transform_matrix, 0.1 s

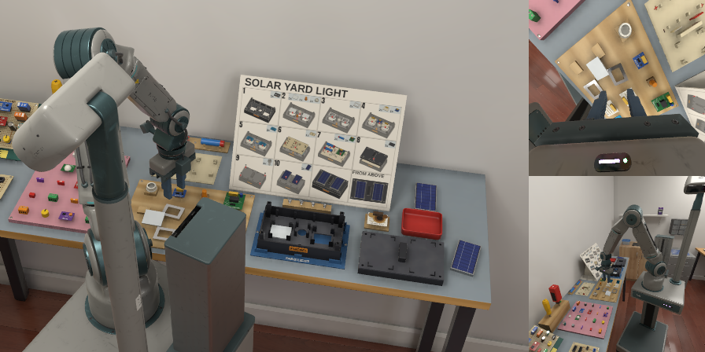R 163 -351 100, 0 0 -100, -18 -98 0, 36. Base. Camera -643 791 1453, 32 -65 -69, -88 -47 3
matrix: 0.984 -0.177 0.003 0.163 -0.177 -0.984 0.002 -0.351 0.003 -0.003 -1.000 0.100; gripper: 0.036
base: 0.000 0.000 0.000

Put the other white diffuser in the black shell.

matrix: 0.991 -0.134 0.011 0.168 -0.134 -0.991 -0.013 -0.343 0.013 0.012 -1.000 0.099; gripper: 0.049
